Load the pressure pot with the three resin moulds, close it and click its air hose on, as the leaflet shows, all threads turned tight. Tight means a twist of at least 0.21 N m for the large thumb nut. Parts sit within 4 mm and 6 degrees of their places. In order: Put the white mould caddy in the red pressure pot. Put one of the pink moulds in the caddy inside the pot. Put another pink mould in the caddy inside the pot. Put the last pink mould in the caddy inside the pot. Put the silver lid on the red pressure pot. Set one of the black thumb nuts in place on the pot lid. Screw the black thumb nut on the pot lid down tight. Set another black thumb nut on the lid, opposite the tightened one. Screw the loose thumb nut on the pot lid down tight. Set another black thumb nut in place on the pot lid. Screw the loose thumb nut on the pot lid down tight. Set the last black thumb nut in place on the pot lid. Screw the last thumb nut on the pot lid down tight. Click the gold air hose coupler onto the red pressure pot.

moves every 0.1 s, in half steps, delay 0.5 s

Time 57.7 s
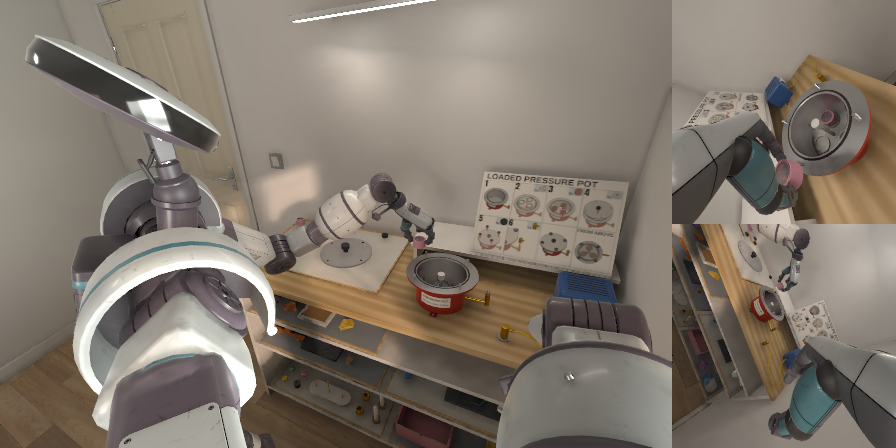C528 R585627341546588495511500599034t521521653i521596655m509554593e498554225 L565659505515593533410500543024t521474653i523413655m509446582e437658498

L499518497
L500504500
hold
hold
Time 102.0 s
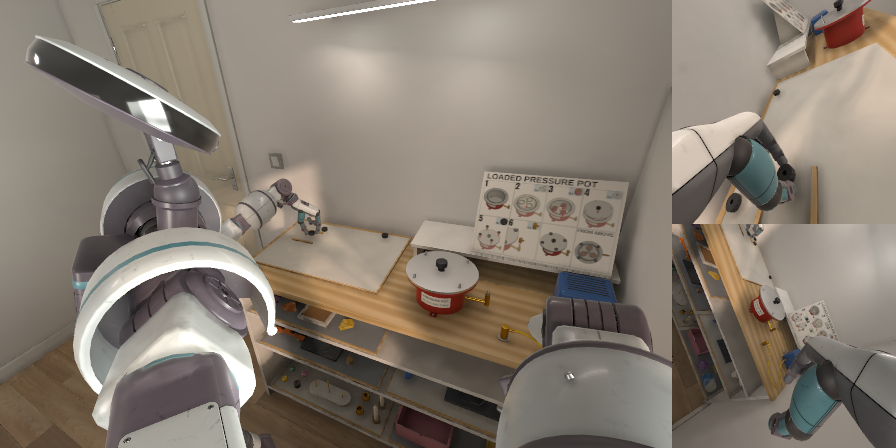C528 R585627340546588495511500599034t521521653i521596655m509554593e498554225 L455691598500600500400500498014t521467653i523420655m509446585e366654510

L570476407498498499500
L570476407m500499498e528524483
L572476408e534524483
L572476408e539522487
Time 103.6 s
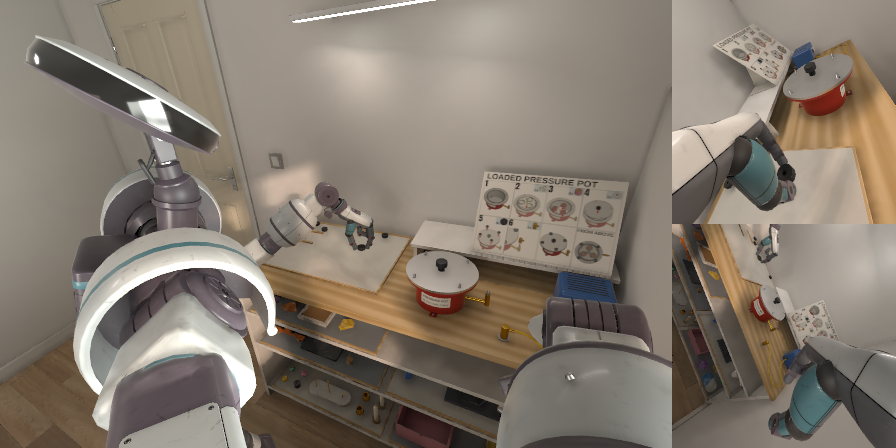C528 R585627340546588495511500599034t521521653i521596655m509554593e498554225 L513671524500600500400500497015t521467653i523420655m509444578e394671497

L570474407e583502470
L570476407e583500468
L568478413e580498466
L562480419
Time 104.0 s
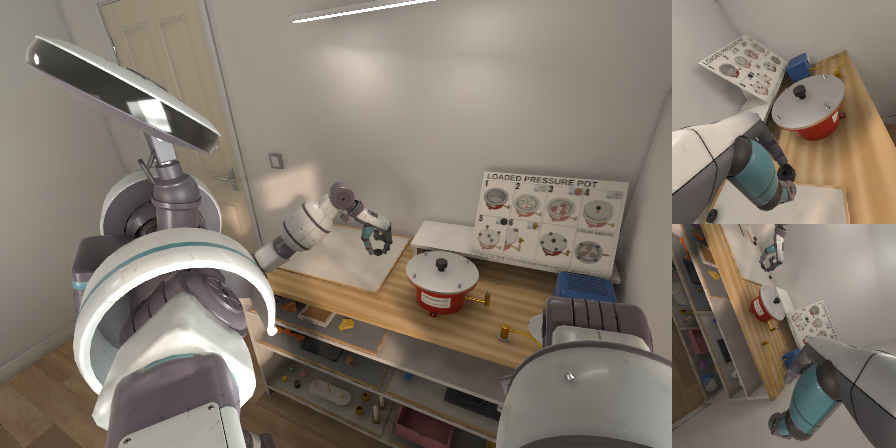C528 R585627340546588495511500599034t521521653i521596655m509554593e498554225 L525667508500600499400500497015t521467653i523420655m509444578e405672494

L547494439
L527512463
L512522485
L502514494
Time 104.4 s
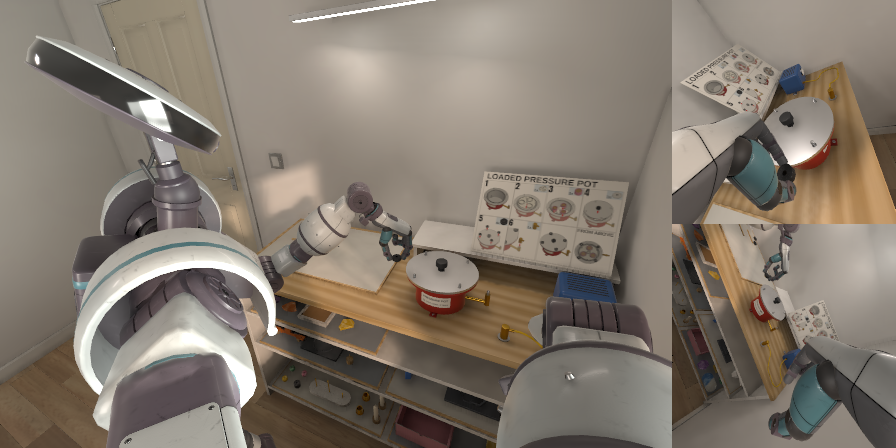C528 R585627340546588495511500599034t521521653i521596655m509554593e498554225 L539662489500600499400500497015t521467653i523420655m509444578e421673488

hold
hold
hold
hold
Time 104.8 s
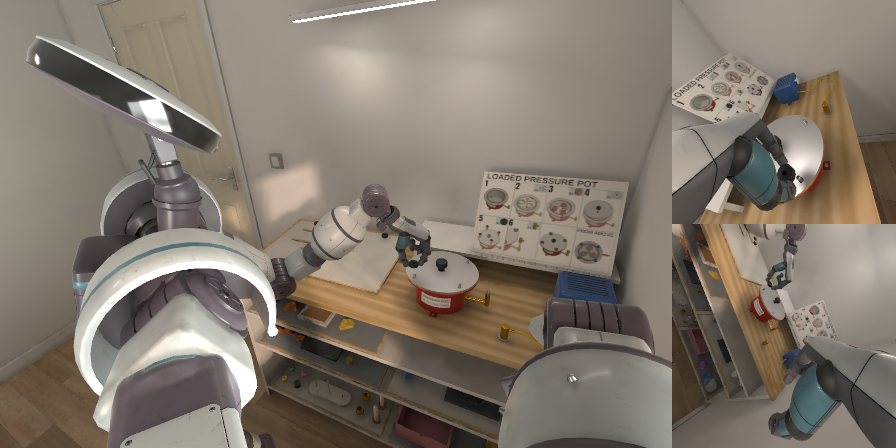C528 R585627340546589495511500599034t521521653i521596655m509554593e498554225 L550662476500600499400500497015t521467653i523420655m509444578e432673482

L500502500
L498506499
L499510497
L499512497
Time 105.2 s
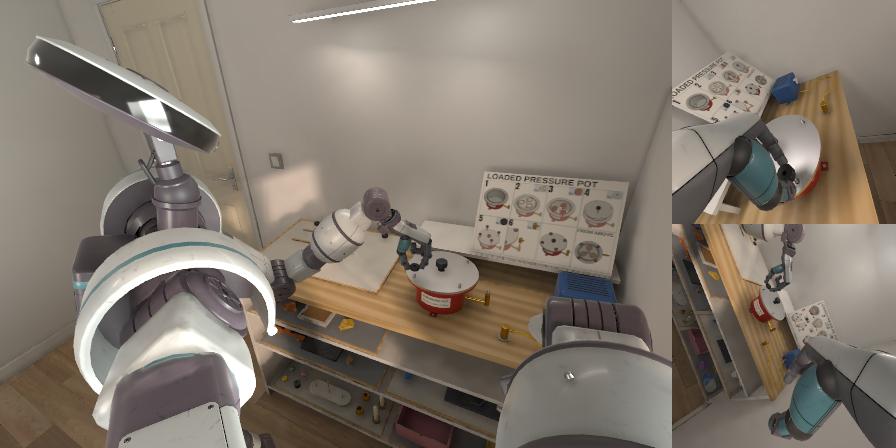C528 R585627340546588495511500599034t521521653i521596655m509554593e498554225 L550663476500600499400500497015t521467653i523420655m509444578e432673482

L500512500t502490498
L500512500
L500512500
L500512500
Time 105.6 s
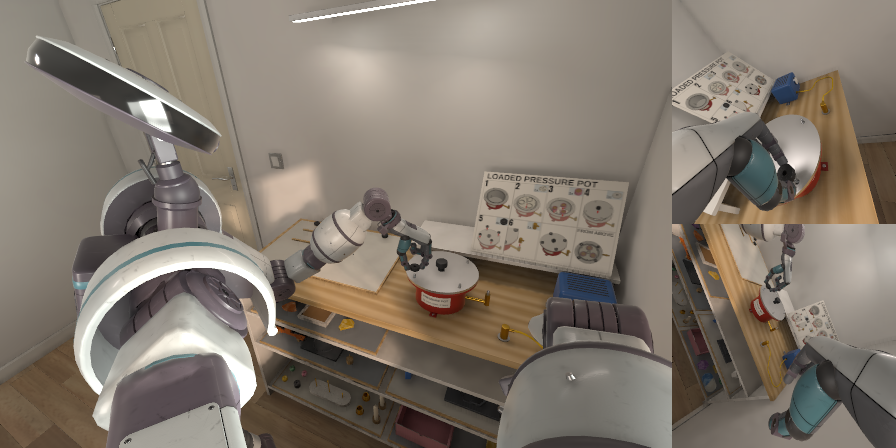C528 R585627340546588495511500599034t521521653i521596655m509554593e498554225 L550663475500600499400500497015t521467653i523420655m509444578e431674482

L500512500
L500510500
L500512500
L500512500
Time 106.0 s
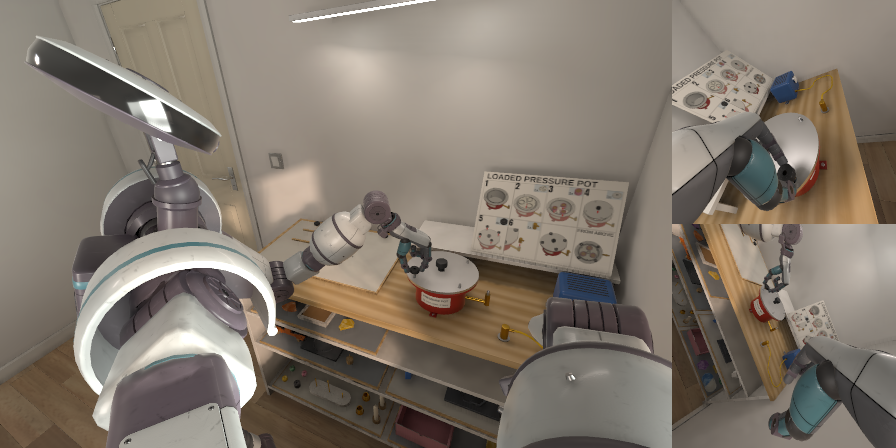C528 R585627340546588495511500599034t521521653i521596655m509554593e498554225 L550666475500600499400500497015t522467653i523420655m509444578e430675481

L500512500
L500500500
hold
hold
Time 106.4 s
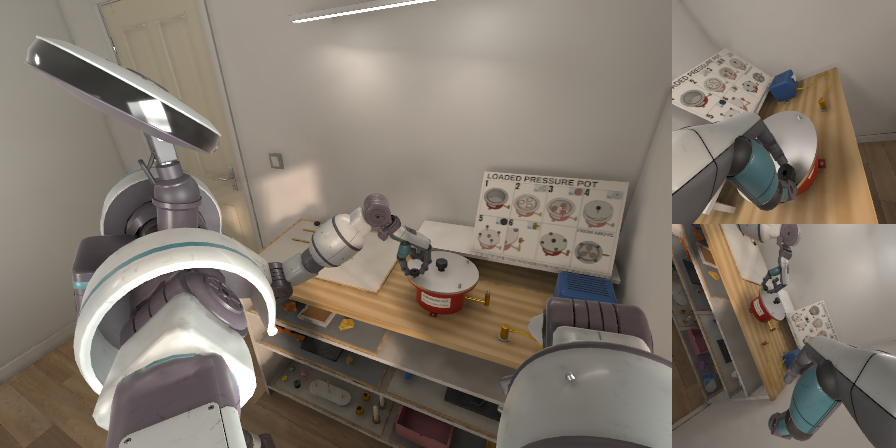C528 R585627340546588495511500599034t521521653i521596655m509554593e498554225 L550668475500600499400500497015t522467653i523420655m509444578e429675481

hold
hold
hold
Lt500493499i501507498
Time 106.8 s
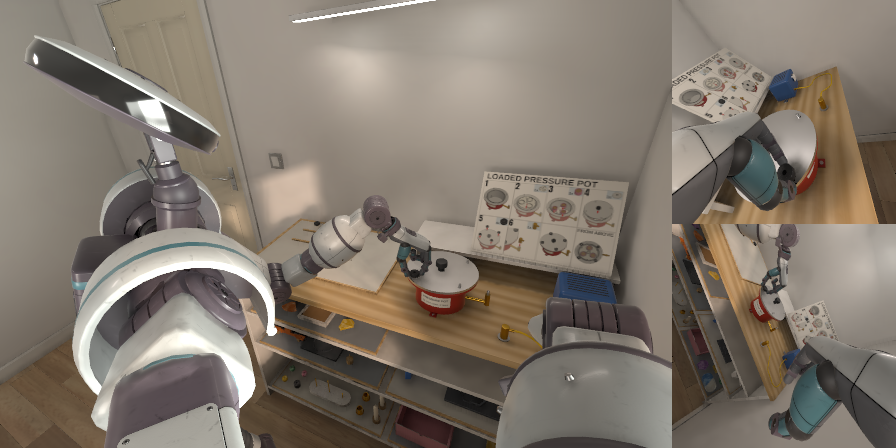C528 R585627340546588495511500599034t521520653i521596655m509554593e498554225 L550669475501600499400501497015t522467653i523420655m509444578e428675481

Lt500498500i500502500
Lt500501500i500499500
hold
Lt500501500i500499500
Li500499500
Lt500503500i499497500
Lt500506499i499493499m500501504
Lt499505500m500501507
Lt500502500i500497500m500500507
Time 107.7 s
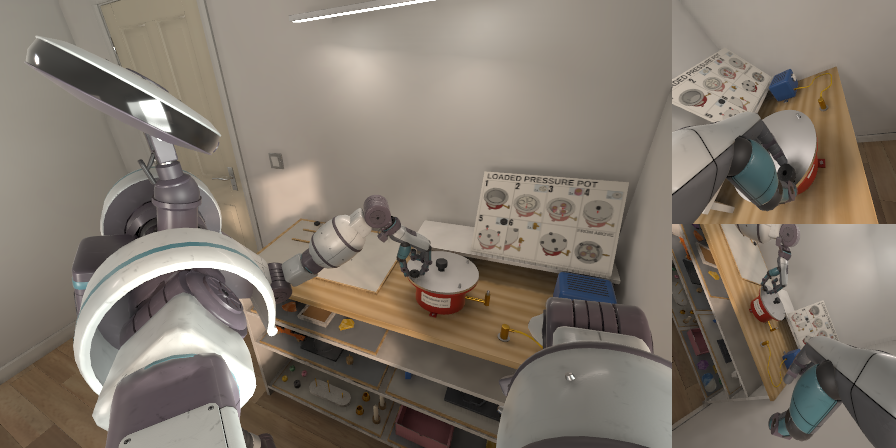C528 R585627340546588495511500599034t521521653i521596655m509554593e498554225 L550669475500600499400500497017t522469653i523418655m509444578e428675481

L498500499t500498500m500500508
L488498498502500501500m500500507
L479498494m500501506
L472498483501500503500m500500503
L470500473m500500502
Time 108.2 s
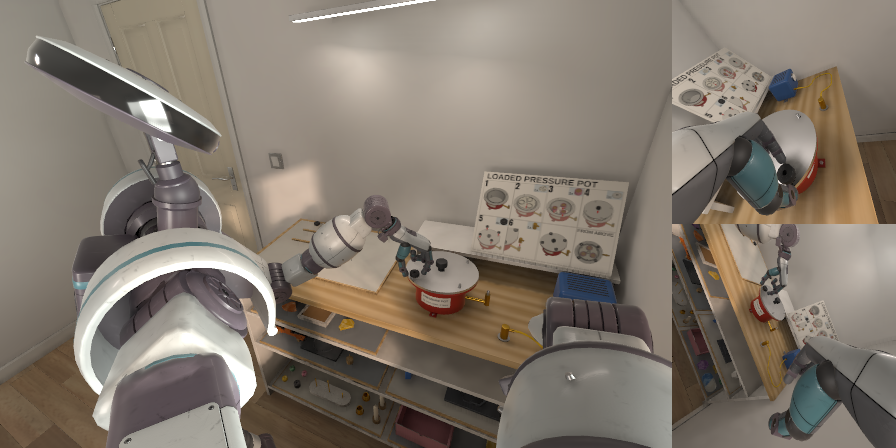C528 R585627340546588495511500599034t521521653i521596655m509554593e498554225 L550669475500600499400500497025t522474653i522412654m509445583e428675481

L468500471i500506499
L466502476i501510498
L468500490i501512498
L469500503i500512498
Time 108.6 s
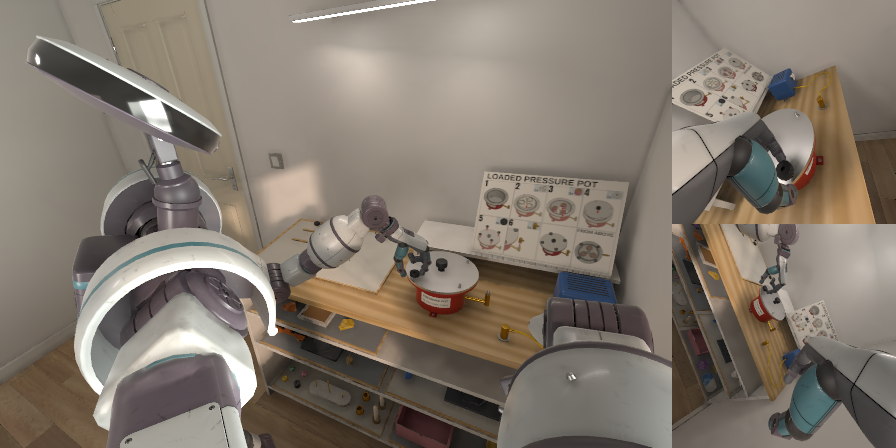C528 R585627340546588495510500599034t521521653i521596655m509554593e498554225 L547668474500600500400500496025t522472653i522407656m509446592e426676481

L476500517i500504499
L488502525i499498500
L500502532i499496501
L508502535500500500500
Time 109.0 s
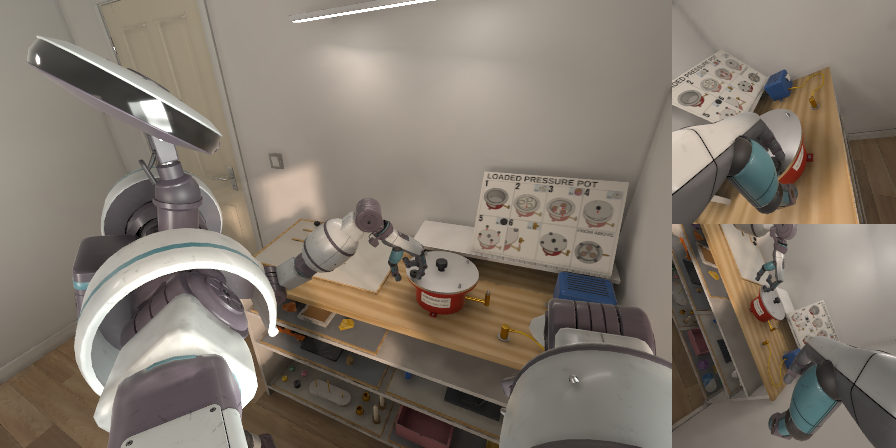C528 R585627340546589495511500599034t521521653i521596655m509554593e498554225 L541668469499600500400499497023t522472653i523412654m509446593e422678480

L518502537i499492502
L527502536i498489502
L533504526i497485503
L536506512i497482503
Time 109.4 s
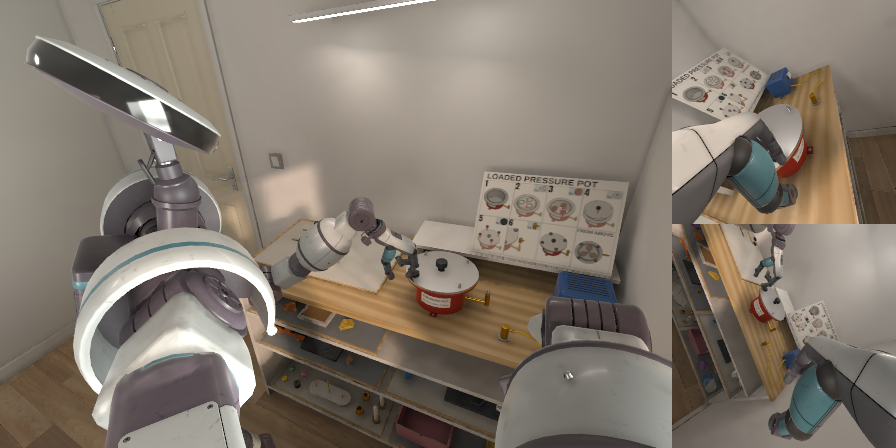C528 R585627340546588495510500599034t521521653i521596655m509554593e498554225 L537668473499600500400499497019t522472653i523418653m509446593e419678482

L533506493i497483502
L527502480i498489500
L513498473i500501499
L502500468i501507499
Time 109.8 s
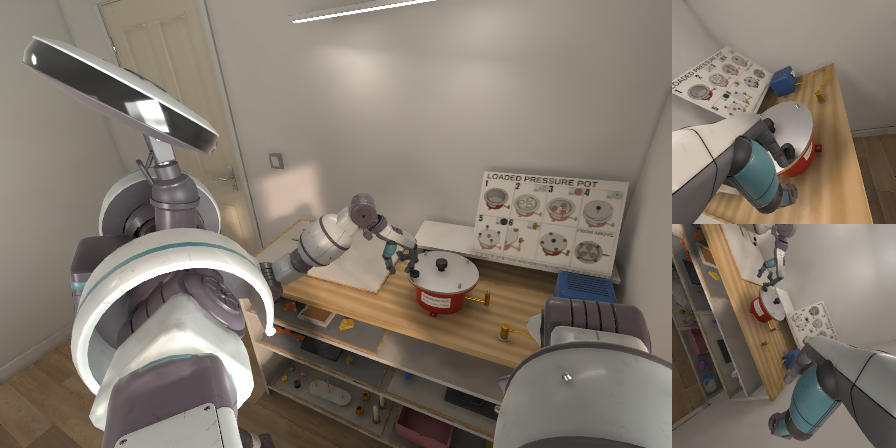C528 R585626341547588495510500599034t521521653i521596655m509554593e498554225 L541668480500600500400500497018t522472653i523420654m509446593e421676484

L491502467i501508499
L484502464i501508499
L474502466i501511499
L469500475i502514499
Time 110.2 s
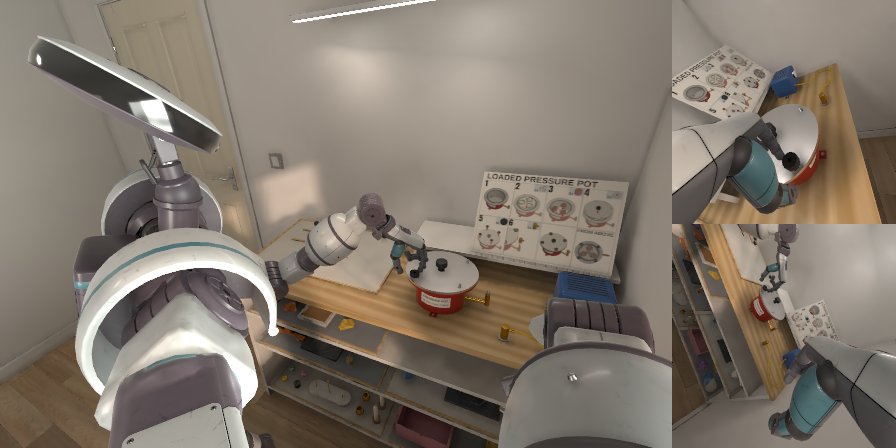C528 R585627340546589495511500599034t521521653i521596655m509554593e498554225 L546669478499600500400499497027t522472653i521403655m509446593e425675483

L467500491i502515499
L468500505i501512499
L476502517i500502500
L488500525i499496500
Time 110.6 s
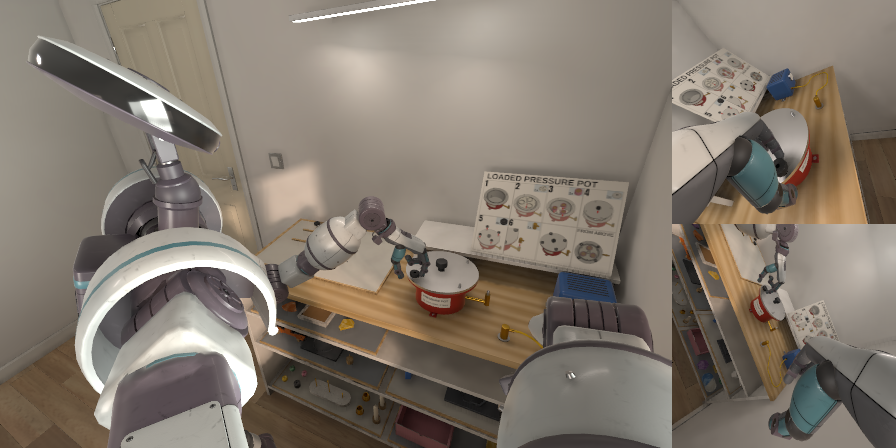C528 R585627340546589495511500599034t521521653i521596655m509554593e498554225 L544669470500600500400500497027t522472653i521404655m509446593e424677480

L500500532i499494500
L508500535
L518502537i498492501
L525502535i498488502
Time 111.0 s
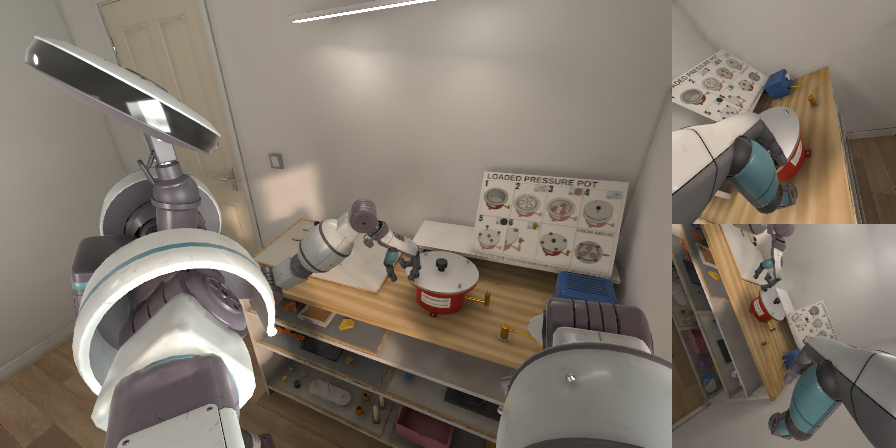C528 R585626341546588495510500599034t521521653i521596655m509554593e498554225 L538669470500600500400500497019t522472653i523418654m509446593e419678481

L533504526i497486503
L536506512i497483503
L533506493i497483503
L525502480i498489501
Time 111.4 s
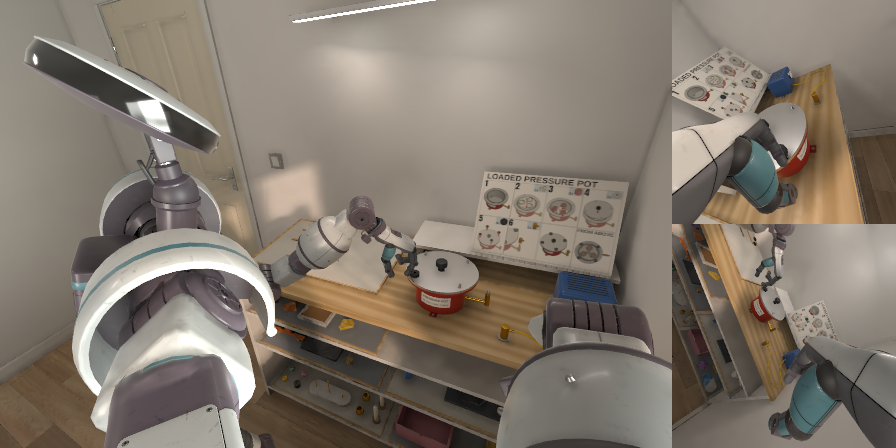C528 R585626340546588495510500599034t521521653i521596655m509554593e498554225 L538668476500600500400500497017t522472653i524422652m509446593e419677483

L513498473i500501500
L503500469i501507499
L491500467i501508499e502512479
L484502464i501509499
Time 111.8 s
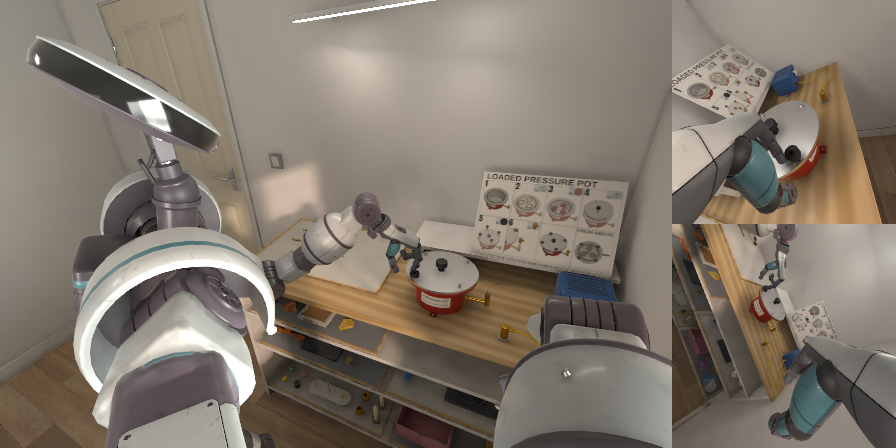C528 R585627341546588495511500599034t521521653i521596655m509554593e498554225 L544669480499600500400499497025t522472653i521407655m509446593e423675484

L474502466i502511498
L469500475i502514498
L465500491i502514498
L469500503i501511499
